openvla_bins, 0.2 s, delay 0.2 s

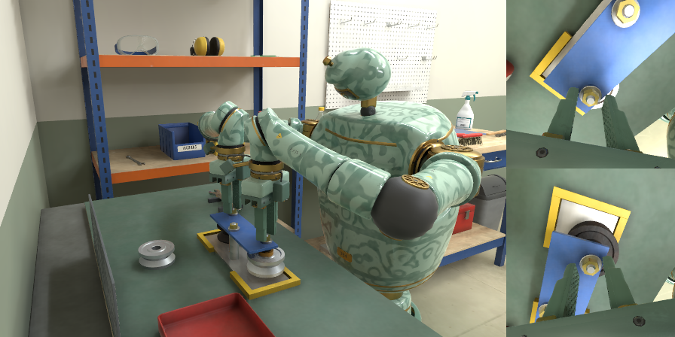R -51 92 922, 1 96 26, 55 -23 81, 29. L 27 131 776, 1 97 26, 55 -22 81, 29. Base. Camera 446, 0 -97 -26

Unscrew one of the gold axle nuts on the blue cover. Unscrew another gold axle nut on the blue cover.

128 128 128 128 128 128 67 128 128 128 128 128 128 67 128 128 128
